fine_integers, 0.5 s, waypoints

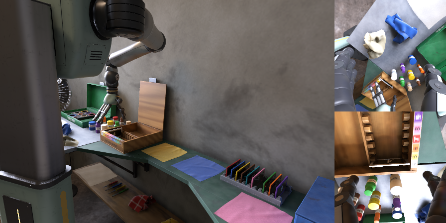R 446 77 121, -1 1 -100, -90 43 1, 123, tips 0 -71 145, 23 100 131, 0 70 146, -23 100 131. L 368 373 302, -1 0 -100, 97 25 -1, 126, tips 0 76 145, 23 -74 147, 0 -74 147, -23 -74 147. Base. Camera -543 -585 454, 92 32 -24, 33 -94 2
44648,7748,12130,16798,-26534,-135,12315,0,-7114,14541,2303,10024,13131,0,6971,14616,-2303,10023,13131,36782,37310,30249,-19153,-24828,82,12610,0,7575,14486,2303,-7409,14653,0,-7410,14653,-2303,-7409,14653,0,0,0

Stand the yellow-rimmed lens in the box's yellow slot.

44141,5725,13263,16714,-26623,56,12337,0,-7150,14492,2303,10405,12760,0,6922,14622,-2303,10404,12760,36774,37322,30245,-19149,-24821,67,12610,0,7576,14485,2303,-7410,14652,0,-7410,14652,-2303,-7410,14652,40,-83,6
